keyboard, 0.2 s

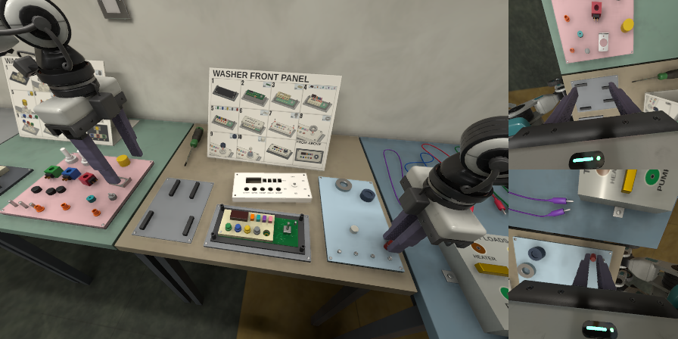R 300 412 195, 0 100 0, -14 0 -99, 17. L -289 303 323, 0 100 0, 14 0 99, 77. Base. Camera 451, 0 70 71, 100 0 0

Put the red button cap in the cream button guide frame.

R> x8
